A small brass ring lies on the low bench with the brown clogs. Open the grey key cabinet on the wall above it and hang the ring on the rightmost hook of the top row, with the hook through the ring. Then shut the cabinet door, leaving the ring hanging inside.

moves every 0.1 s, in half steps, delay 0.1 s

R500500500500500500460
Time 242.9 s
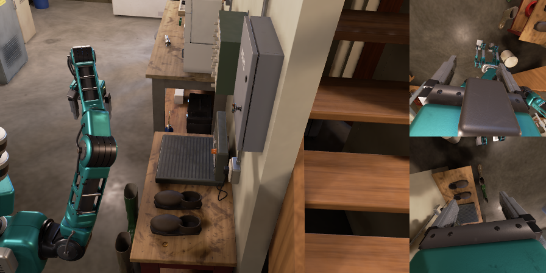C539 R419677485500600500400500502094e439658424 L306677488500600500600500498094e283658427

R499502498498500504460
R495502496497500510460
R490504490496498524460e538514506
R485506484493498536466e563528509
R484506477487498548500e578542515
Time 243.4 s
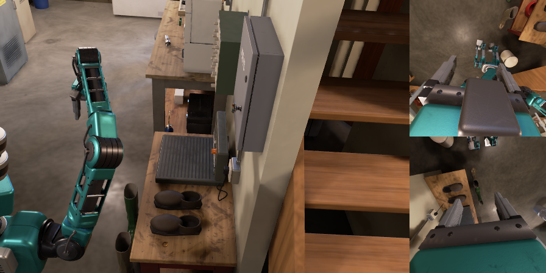C539 R417678484491600498400491502073e443659424 L305677488500600500600500498094e283658427

R481502472482496555500e584556520
R481498469479494557500e584564523
R484494467476494557500e577570524
R491490466472492555500e562568520
R497486467468488553500e548558513
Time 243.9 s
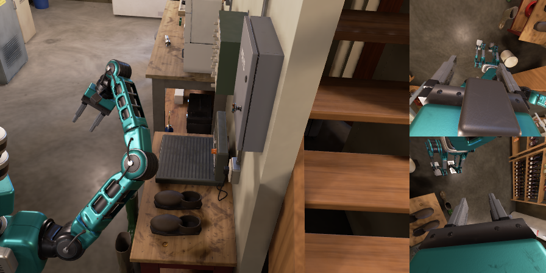C539 R412678475440577478420440505048e465675430 L306677488500600500600500498094e283657427

R504482466465484550500e537548509
R510478467466480547500e530544509
R519474470463476544500e523540513
R529472472461472541500e517536515
R534474476464470535500e512536519
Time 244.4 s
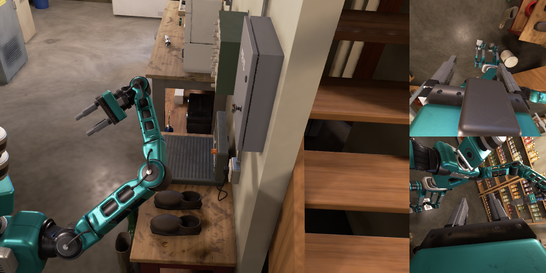C539 R415672467422536449449416517048e475688433 L306677488500600500600500498094e283657427

R538476480468470530500e512552531
R539476485472470527500e510570543
R540480489477470523500e504576550
R539484492482472519500e495570549
R539486495484474518500e492560539
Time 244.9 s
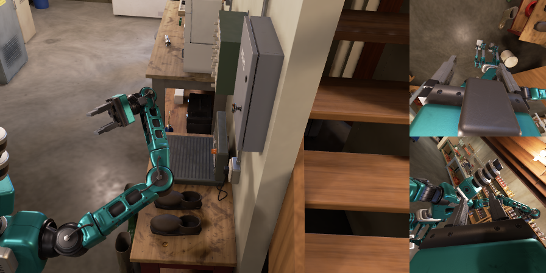C539 R426665462438494422468411532048e477704442 L306677488500600500600500498094e283657427

R545484496484470518500e485558539
R554484498484464518500e476560547
R562486502485462519500e472558545
R573486506486454521500e465552543
R587486508488446524500e459542545
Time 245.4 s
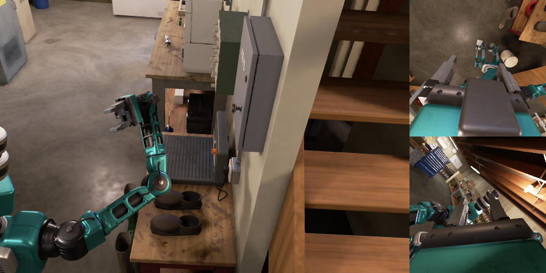C539 R439662461464475410472411536048e472720454 L306677488500600500600500498094e283658427

R595488515491444525500e458536543
R600492521496442524500e448528543
R603496528500440523500e442526540
R604496533500440523500e440520540
R607496536503440523500e435512538
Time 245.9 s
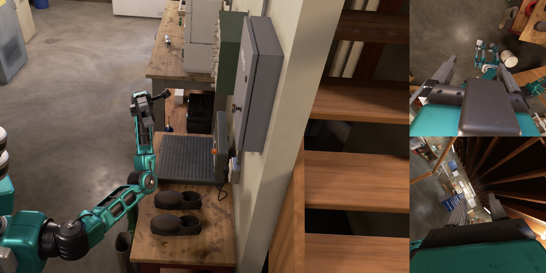C539 R469659467527468409475407526048e459730466 L306677488500600500600500498094e283657427

R609498539503440523500e439506532
R609498542504440522500e458496520
R607498543504440522500
R607496543507440522500
R606496544507442522500
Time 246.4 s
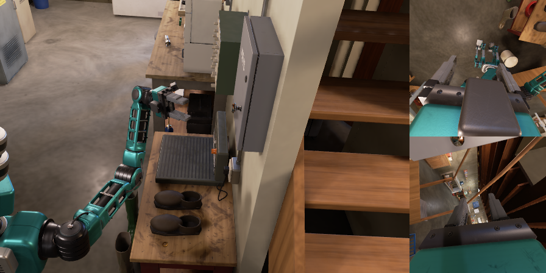C539 R499660479577483438486402510048e446731472 L306677488500600500600500498094e283658427

R595496540508446519500
R584496533507452515500
R560494522506466511500
R534492511505480506500
R514492505501490502500e511496494
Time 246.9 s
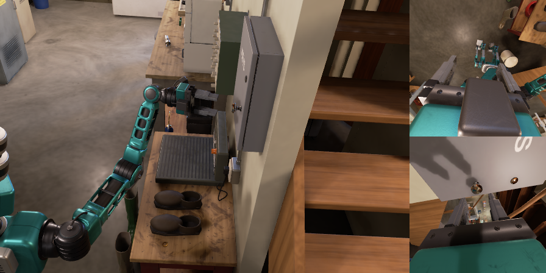C539 R521661488597500474500400500048e445725473 L306677488500600500600500498094e283658427

Re506500498
hold
R499498498
hold
R502498499
hold
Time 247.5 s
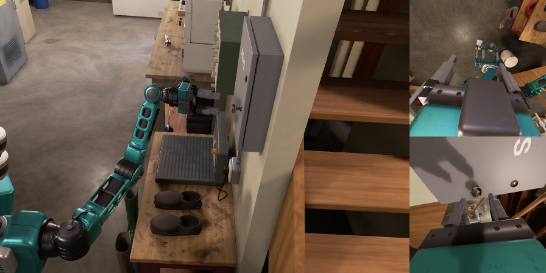C539 R522660489597500477500400500048e446724472 L306677488500600500600500498094e283657427

hold
hold
R509500498
R519502495
R535506493
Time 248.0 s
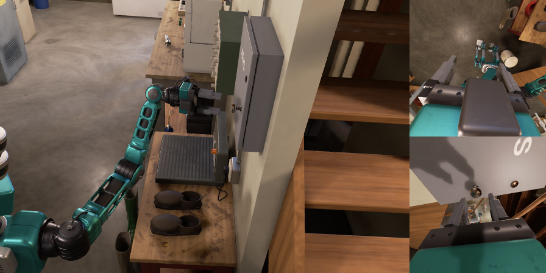C539 R523660488597500477500400500048e447724472 L306677488500600500600500498094e283657427

R547506492500498500500
R549504487
R543502490
R528502493
R515502496
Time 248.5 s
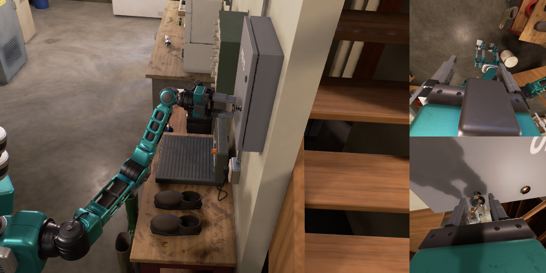C539 R535661486597500477500400500048e452723470 L306677488500600500600500498094e283657427

hold
hold
R500498500500500500460
R500498500500500500460
R500500500500500500460
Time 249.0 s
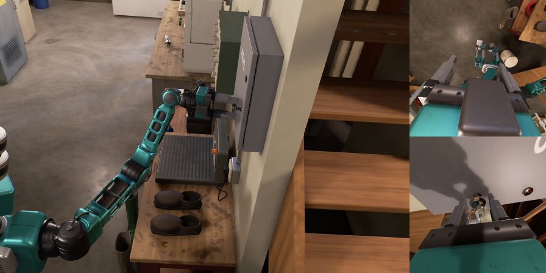C539 R536661486597500477500400500048e453722469 L306677488500600500600500498094e283657427

R500500500500500500460
R500500500500500500465
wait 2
R496500501
R490500503500498500500
R472500507500496500500
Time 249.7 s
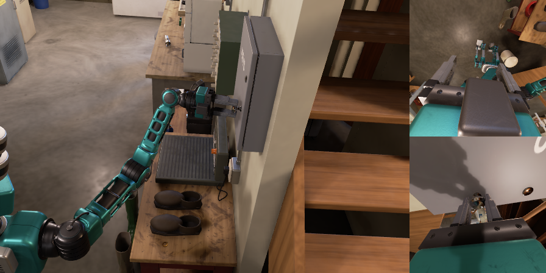C539 R536661485597500477500400500033e453722469 L306677488500600500600500498094e283657427

R450500511500492500500e481518512
R429500520500488500500e469526516
R420500527500486500500e456522522
R415500538500484500500e454518518
R413500545500482500500
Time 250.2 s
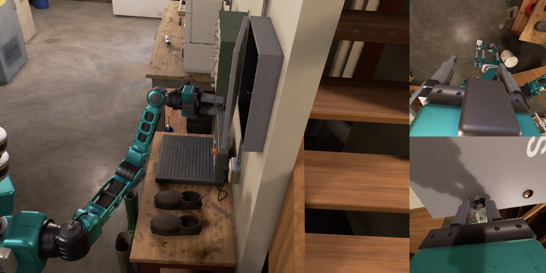C539 R523661489599500484500400500033e446727473 L306677488500600500600500498094e283658427

R417500552500482500500
R421500559500482500500
R426500565500482500500
R431500571500482500500
R438500576500482500500
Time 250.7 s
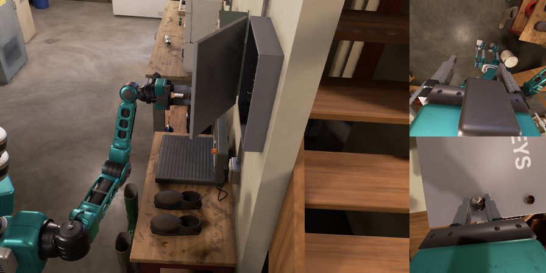C539 R500661503600500498500400500033e433729477 L306677488500600500600500498094e283658427

R444500581500482500500
R451498584500482500500
R458498586500482500500
R467500581500484500500
R474500571500486500500
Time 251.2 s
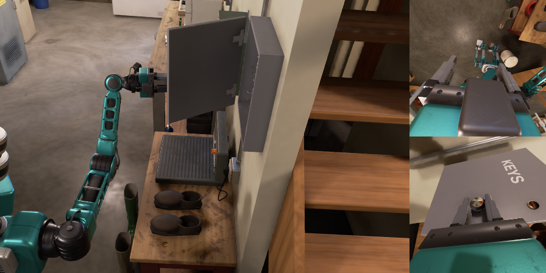C539 R487661523599500511500400500033e423723478 L306677488500600500600500498094e283658427

R483500549500488500500
R489500531
R492500516
R495500506500496500500
hold
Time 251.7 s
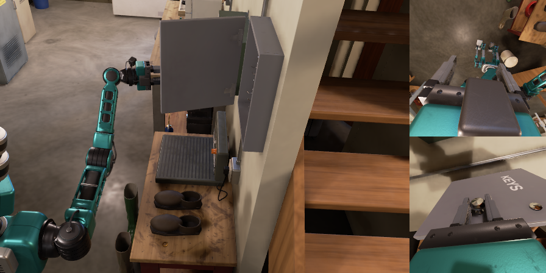C539 R482661537598500519500400500033e421716478 L306677488500600500600500498094e283658427

hold
R496500501500498500515
hold
hold
hold
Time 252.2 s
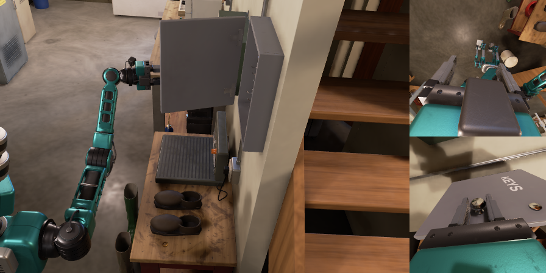C539 R481661537598500520500400500042e421716478 L306677488500600500600500498094e283658427

hold
hold
R496500498
R489500499e501500502
R476504498500500503500
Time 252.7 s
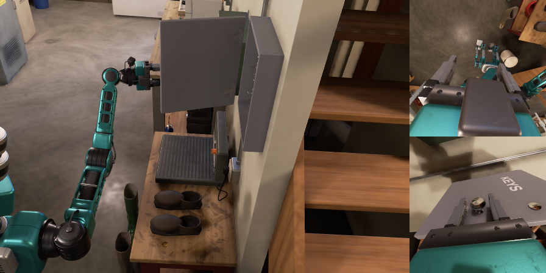C539 R481661537598500521500400500048e421717478 L306677488500600500600500498094e283658427

R462514497498500504500
R449536497499500508500
R445564497497500515500
R450590498494500522500
R460614498492502529500
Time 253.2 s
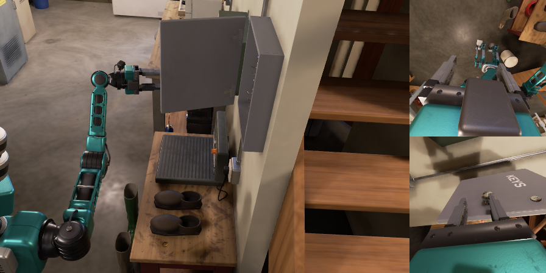C539 R470669536597507521507400501048e414723478 L306677488500600500600500498094e283658427

R474628495492502532500e476558498
R485632494492502532500e485564494
R495632491492504532500e490564490
R501630484492506532500
R507628479495506532500
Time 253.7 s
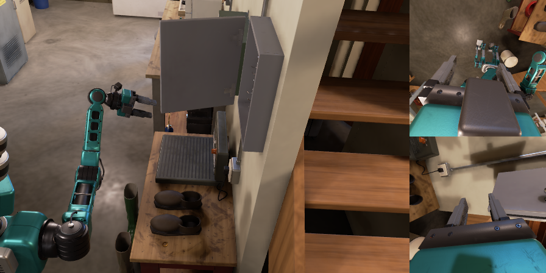C539 R463700535592533519532406508048e408740477 L306677488500600500600500498094e283658427

R512628476495506532500
R516628472495508532494
R519626470493508531500
R518626468493508531500e504552479
R519624465493508531500e506550478
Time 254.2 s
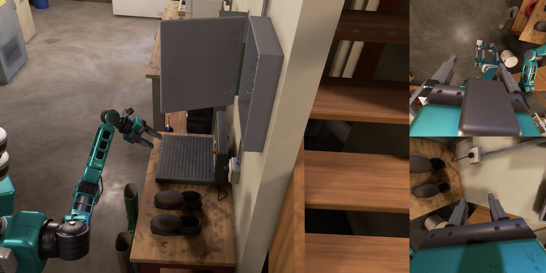C539 R467740528577563510562422510043e405756472 L306677488500600500600500498094e283658427

R520622464493506531500e504546476
R517622464495506532500
R517622464496506531500
R516622462495506529500
R515620461497506528500
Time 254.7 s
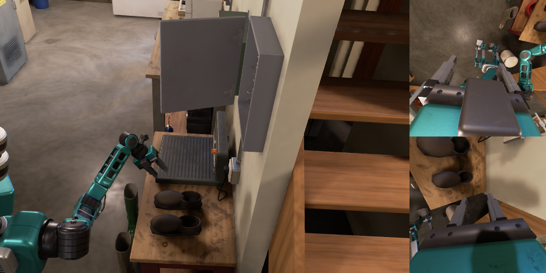C539 R472775518556583502583445509042e406769466 L306677488500600500600500498094e283658427

R513620462497506528500
R510620461497506528500e515536473
R509618460498506527500
R508618461500506526500
R503620462501504524500
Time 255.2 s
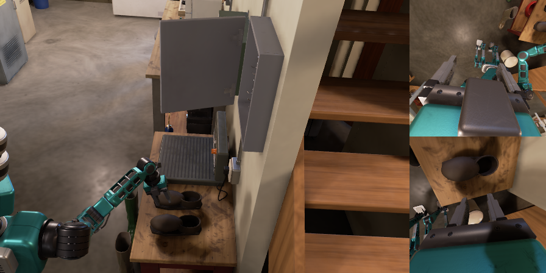C539 R475808507531595496595469505042e409778458 L306677488500600500600500498094e283658427

R503620465500504523500
R503620468503504523500
R499612473504504522500
R497600480505504519500
R499578488507504515500
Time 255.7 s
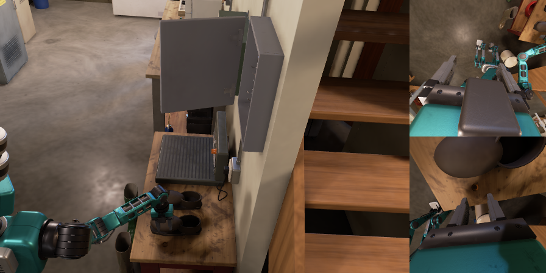C539 R476842497508600497600492501042e414785452 L306677488500600500600500498094e283658427

R498552494505502509500
R498526497502500506500
R499510498
hold
hold
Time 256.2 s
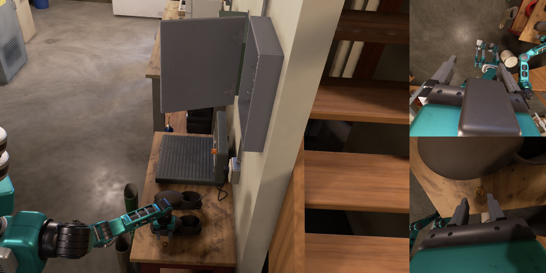C539 R475855495499600500600501499042e419786450 L306677488500600500600500498094e283658427

hold
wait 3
R501508502
R501520502502502499500
R503532500
R503542500
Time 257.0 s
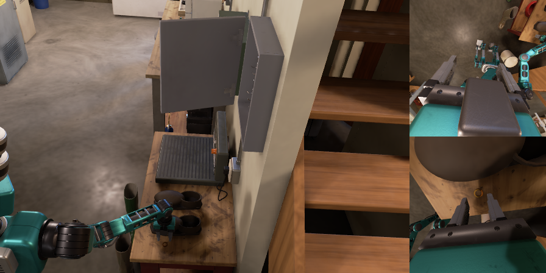C539 R476856496500600500600500499042e420787450 L306677488500600500600500498094e283658427

R501542502
R500536500499502498500e512496503
R500524500e506492508
R501512502e502494506
Re500498503
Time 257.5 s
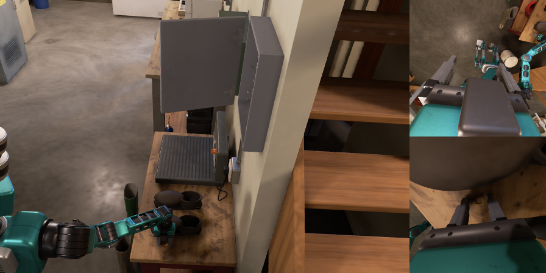C539 R476867496500600500600500497042e424786450 L306677488500600500600500498094e283658427

hold
R500500500500500500460
R500500500500500500460
R500500500500500500460
R500500500500500500465
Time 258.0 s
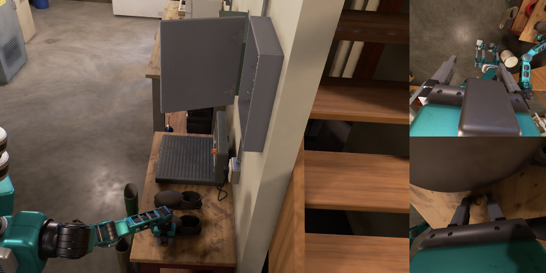C539 R476867496500600500600500497035e424786451 L306677488500600500600500498094e283658427

hold
hold
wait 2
R500496500 L500496500
R500482500e499482498 L500482500e500482500
R500466500e500464500 L500466500e500464500
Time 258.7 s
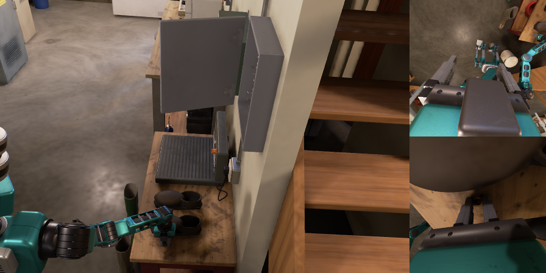C539 R476867496500600500600499497024e423786451 L306677488500600500600500498094e284658427

R500454500e497458500 L500454500e501458502
R500452500e496460501 L500452500e508458501
R500456500e496460501 L500456500e509458498
R500468500e502460499 L500466500e493462498
R499484498e508470497 L500484500e486472498
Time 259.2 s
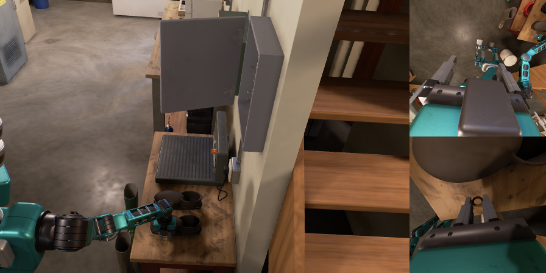C539 R476855496501600500600499497024e423775451 L306665488500600500600500498094e285647427

hold
hold
hold
hold
R503486500500500497500
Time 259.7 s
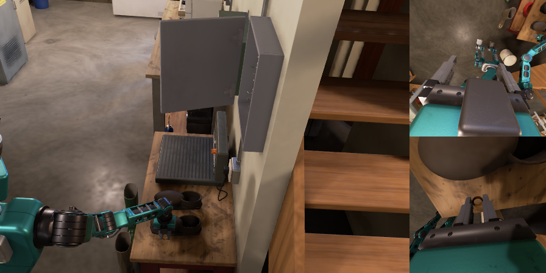C539 R476853496501600500600499497024e424772451 L306663488500600500600500498094e283643427

R508468501499500493500
R514440502497498490500
R521414504496498485500
R527392502497500480500
R533378500497500477500
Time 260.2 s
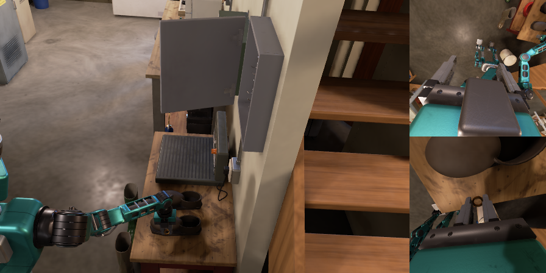C539 R479840496509600499600491498024e418771452 L306663488500600500600500498094e283643427

R536372500498500474500
R537372499498500474500
R537374499499500476500
R537372499499500476500
R536372497500500474500
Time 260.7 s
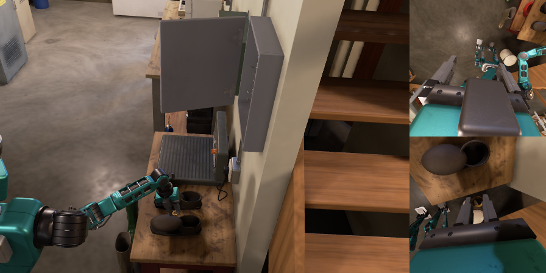C539 R488809496530595498595470498024e411767456 L306663488500600500600500498094e283643427

R538372496500500474500e515484516
R538372496500498474500
R536374497500498474500
R535374496500500474500
R535372496500500474500
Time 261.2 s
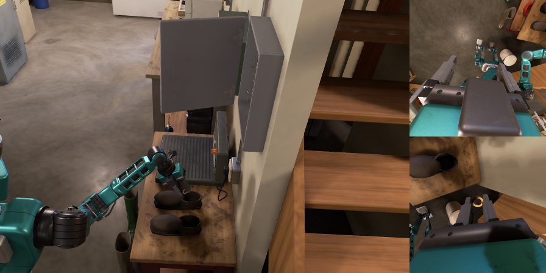C539 R499769495554584499584446499024e415760462 L306663488500600500600500498094e283643427

R536370495500500474500
R535370493502498473500
R532370493502498473500e539460520
R531370494500500474500e542456518
R533370494500500474500
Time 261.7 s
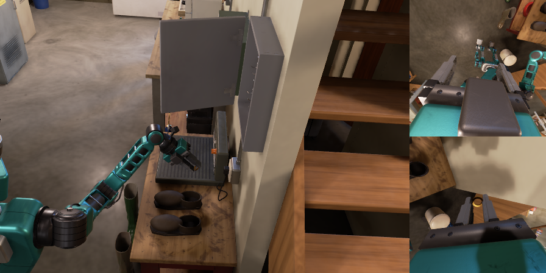C539 R508733493573568500568427499024e424750469 L306663488500600500600500498094e283643427

R532370493502498473500
R532370493501498472500
R531370491501498472500
R531368491502498473500
R531368491500498474500e541432504
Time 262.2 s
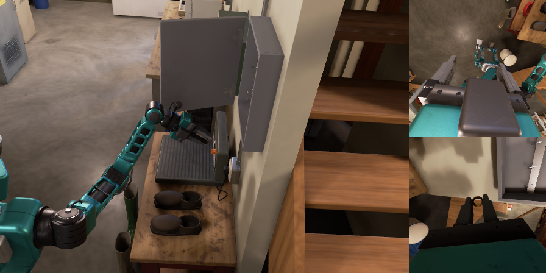C539 R517696491588548501548412499024e435733474 L306663488500600500600500498094e283643427

R531368491499498473500
R531370491501498472500
R533370490502496470500
R534368489501496469500
R537368489499496470500
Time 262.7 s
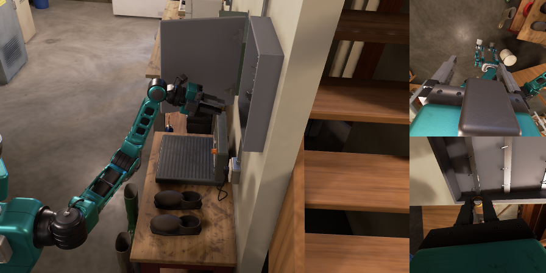C539 R525663489596526502526404499024e444713473 L306663488500600500600500498094e283643427

R541374491499496470500e536430475
R539386492499496470500e536440472
R538406493500496474500
R530434497501496482500
R517460499500496487500
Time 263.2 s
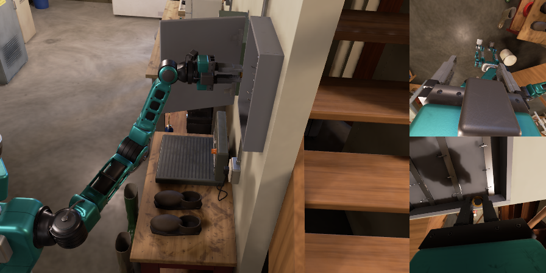C539 R536629485600499505499400500024e453694467 L306663488500600500600500498094e283643427

R507482502499498493500
hold
hold
hold
hold
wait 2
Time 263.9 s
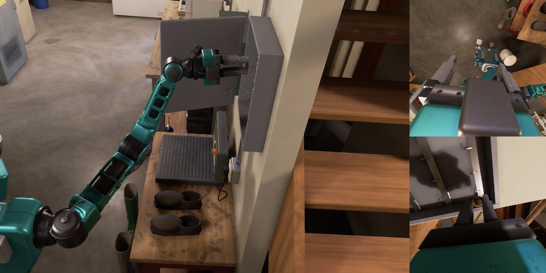C539 R539622485599491507491400500024e454691465 L306663488500600500600500498094e283643427

R506500501
R513500500
R524500499
R534500501
R538498500
R537500502
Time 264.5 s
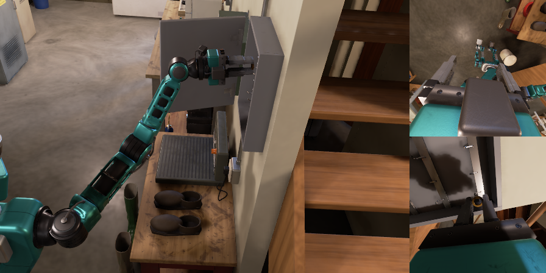C539 R544622485599492507492400500024e456689463 L306663488500600500600500498094e283643427

R531500501
R524502502
R520504500
R514504499
R512504499
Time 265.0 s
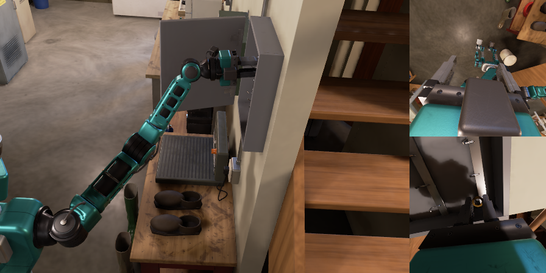C539 R552622486599492507491400500024e460685459 L306663488500600500600500498094e283643427

R510504500
R508504501
hold
hold
R500500500
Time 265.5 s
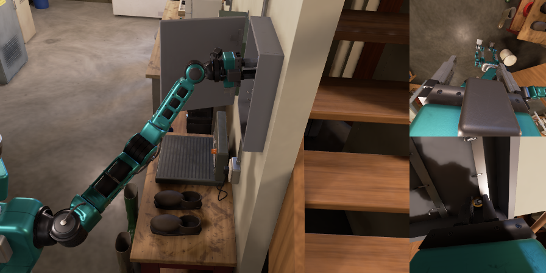C539 R555623485599491507491400500024e461685458 L306663488500600500600500498094e283643427

hold
hold
R500500500500500500522
hold
hold
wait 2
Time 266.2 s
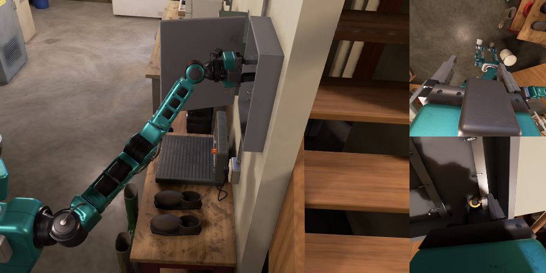C539 R555623485599491507491400500046e461685458 L306663488500600500600500498094e283643427

hold
hold
hold
R496502501
R487504500
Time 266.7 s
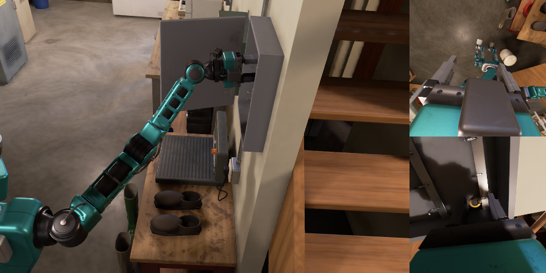C539 R555623485599491507491400500046e461685458 L306663488500600500600500498094e283643427

R470506498
R450508498
R426512502
R405516505501500502500e464548538
R391520516501498504500
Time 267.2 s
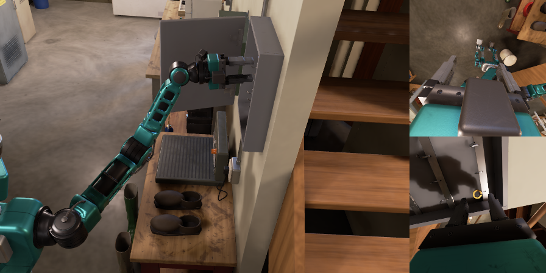C539 R544625485599491507491400500046e456693465 L306663488500600500600500498094e283643427

R383524525501496504500
R379530533501496504500
R380534541502496506500
R380536548501496504500e436536525
R381536549499496506500e441532518
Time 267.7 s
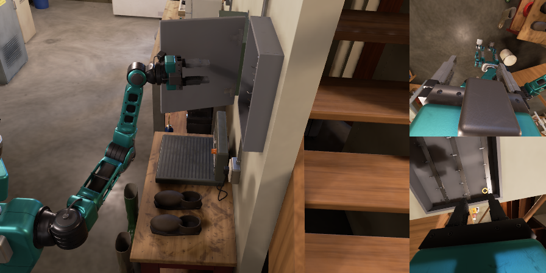C539 R512633493599495511495400498046e440706475 L306663488500600500600500498094e283644427

R385538551499496506500
R386540556500496503500
R390542560498494501500
R398544567500494503500
R413548578500494503500
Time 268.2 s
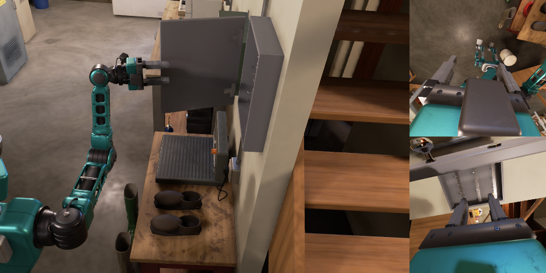C539 R477645510599498517498400499046e422715478 L306663488500600500600500498094e283643427

R434550584498492501500e469518499
R474552587498494501500e489512499
R513550581498496501500e508502501
R547540560e524500502
R566528540498500501500e537498499
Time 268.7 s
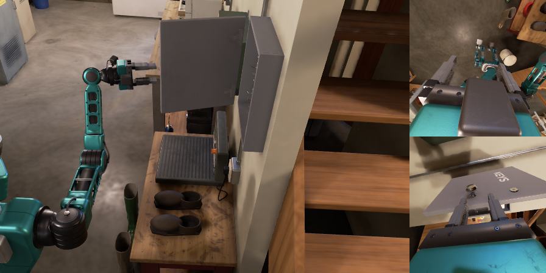C539 R467657530598500521500400500046e416719478 L306663488500600500600500498094e283643427

R564516524e537494499
R551506513500500500500e523492500
R532500505e513494500
R517498502500500500460
R506500501500500500460
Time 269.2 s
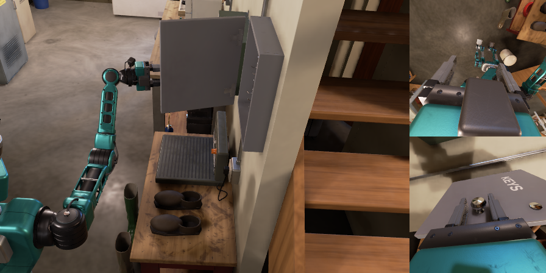C539 R481662537598500521500400500046e423718478 L306663488500600500600500498094e283644427

R500500500500500500460
R500500500500500500460
R498500501500500500466
R498502501
hold
hold
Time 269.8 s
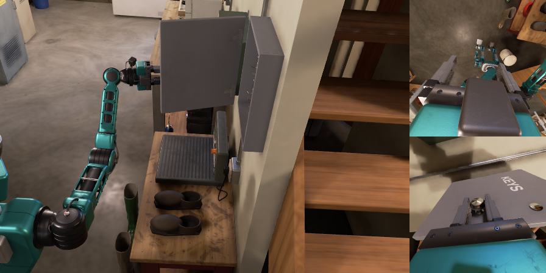C539 R482661537598500520500400500033e423717478 L306663488500600500600500498094e283643427

R501502489
R505502474500502500500
R513502452500506500500
R521502430500508500500
R536502413500510500500
